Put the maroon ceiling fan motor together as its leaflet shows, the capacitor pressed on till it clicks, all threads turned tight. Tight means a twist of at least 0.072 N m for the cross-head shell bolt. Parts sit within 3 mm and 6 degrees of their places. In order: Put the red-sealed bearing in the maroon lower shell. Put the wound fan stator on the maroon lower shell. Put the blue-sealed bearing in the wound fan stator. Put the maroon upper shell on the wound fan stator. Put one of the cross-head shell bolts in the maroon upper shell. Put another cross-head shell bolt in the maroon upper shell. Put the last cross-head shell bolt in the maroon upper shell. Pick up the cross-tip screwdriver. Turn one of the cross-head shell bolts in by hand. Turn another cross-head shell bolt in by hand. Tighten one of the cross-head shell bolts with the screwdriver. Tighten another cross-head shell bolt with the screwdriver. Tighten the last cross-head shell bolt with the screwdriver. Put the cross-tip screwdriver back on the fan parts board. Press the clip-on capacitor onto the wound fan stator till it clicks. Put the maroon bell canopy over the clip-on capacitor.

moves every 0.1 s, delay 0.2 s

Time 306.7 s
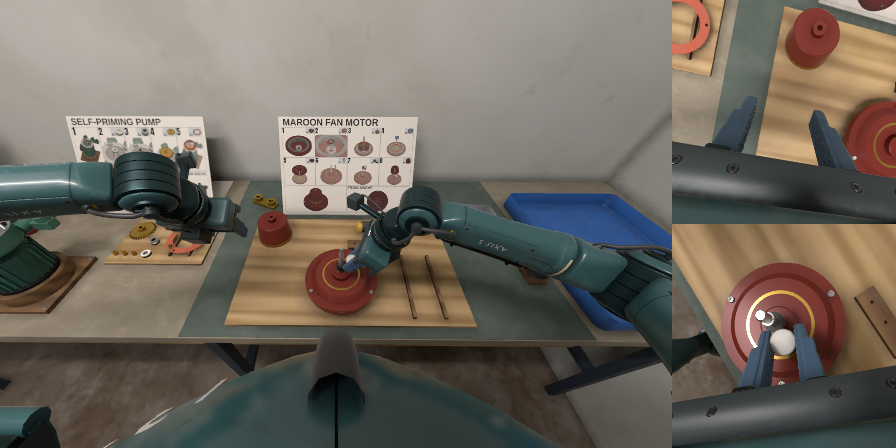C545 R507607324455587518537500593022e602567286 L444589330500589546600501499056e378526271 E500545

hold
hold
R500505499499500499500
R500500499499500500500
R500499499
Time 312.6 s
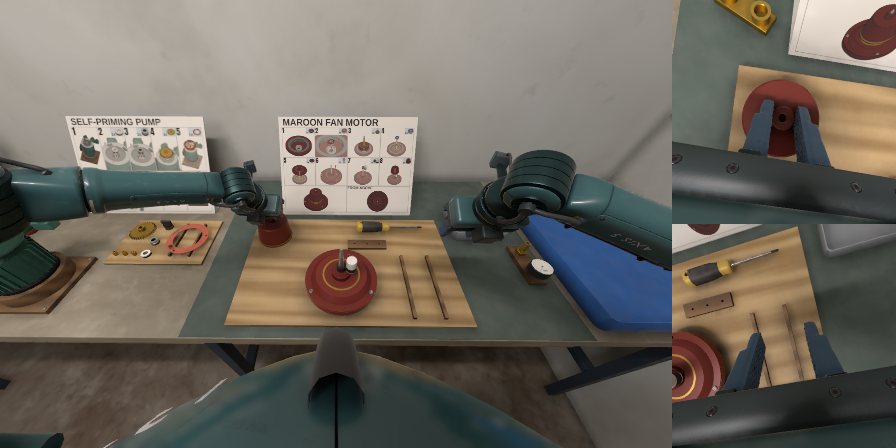C545 R563588330503589546600499495042e624553266 L455613367504585552600500491023e399538294 E500545

R500500499 L509459492500503500500
L516455486500505500500e497475496
Re501497500 L520452483500505500500
L521452482500506500500
L521454482500506500500
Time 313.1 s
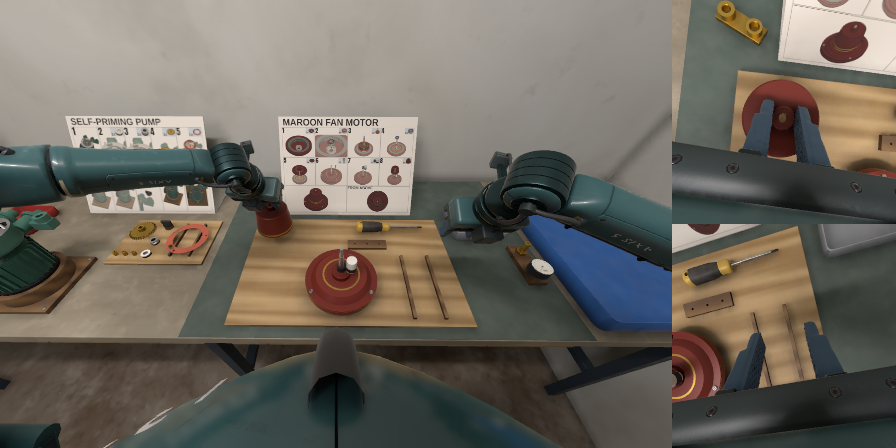C545 R563588330503589546600499495042e624552266 L460594363507585552599500487023e397527291 E500545

L522456481499506500500
L529465476499508500500
L536477470500510500500
L539490466500511500500
L541497465500512500500e514491507
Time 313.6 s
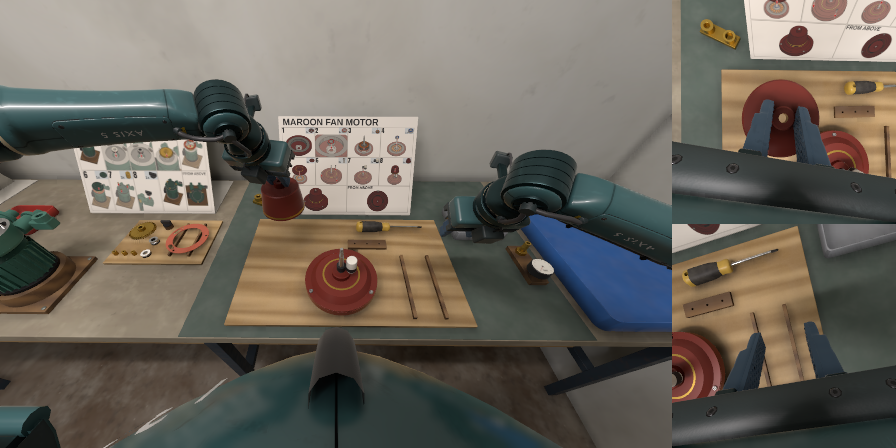C545 R563588330503589546600499495042e624552266 L473572352514586550596500474023e399518291 E500545

L542502464500512500500e518491509
L542504464500512500500
L541506464500512500500
L538509467499511500500
L524519479499507500500
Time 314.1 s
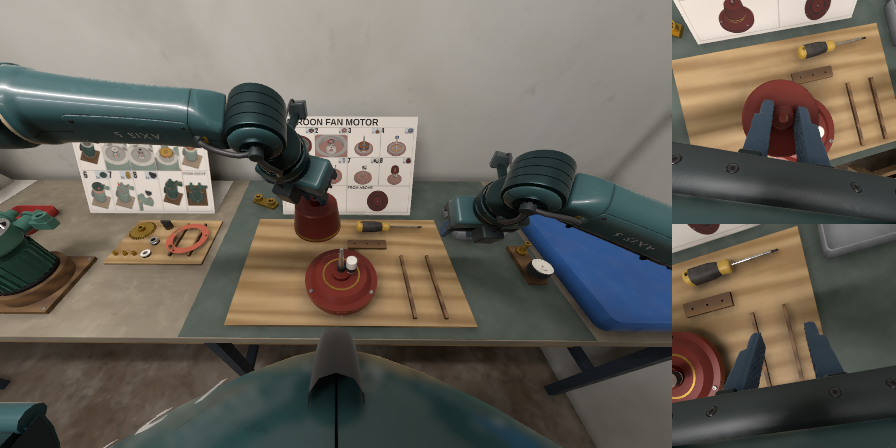C545 R563588330503589546600499495042e624552266 L496571332524585546588500453023e410514296 E500545

L508531493
L500537500e502518506
L499534500e503517505
L500521499e501511503
Le500504501
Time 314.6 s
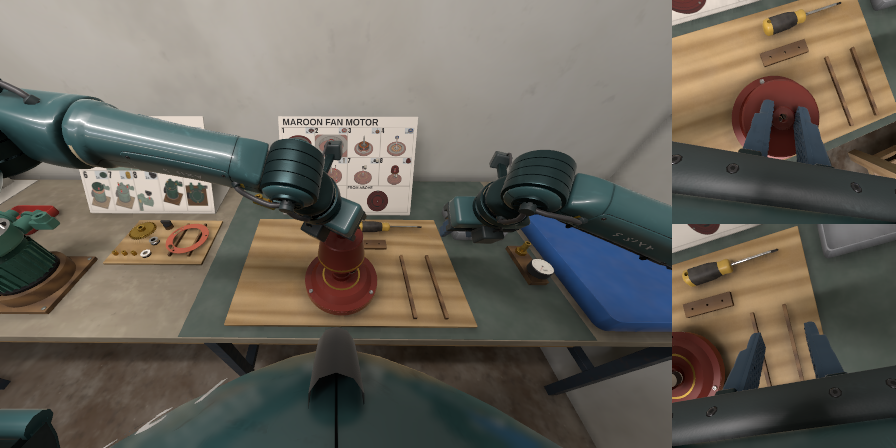C545 R563588330503589546600499495042e624552266 L504586325528586543584500446023e415522301 E500545

L499500500
hold
hold
hold
L500501500499500500500
L501503499498500500500
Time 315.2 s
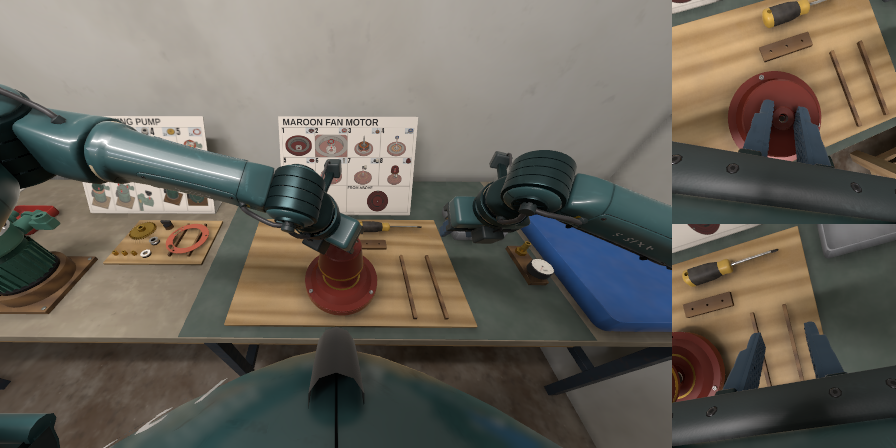C545 R563588330503589546600499495042e624552266 L504589324528586543584500446023e415523301 E500545

L501506499
L500508500
L500511500
L500512500
L500513500
